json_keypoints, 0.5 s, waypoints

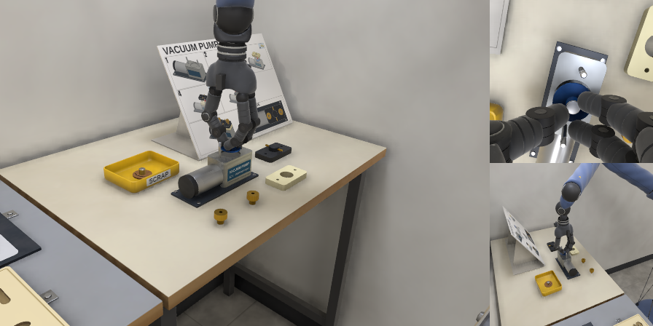R 791 -115 103, 0 0 -100, -89 -46 0, 3, tips 0 -14 176, 15 15 178, -15 8 176. Base. Camera 71 351 444, 74 -53 -42, -56 -83 5
{"arm": {"points": [790.5, -115.3, 222.7, 800.8, -109.9, 102.8, 780.6, -120.6, 102.7], "thumb": [0.0, -13.8, 176.4], "index": [15.2, 15.4, 178.5], "middle": [-15.2, 7.9, 176.2]}, "base": [0.0, 0.0, 0.000]}

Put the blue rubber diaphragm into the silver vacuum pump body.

{"arm": {"points": [790.5, -115.1, 211.7, 799.5, -110.4, 91.7, 781.8, -119.6, 91.7], "thumb": [0.0, -9.3, 174.7], "index": [15.2, 9.0, 176.4], "middle": [-15.2, 7.9, 176.1]}}
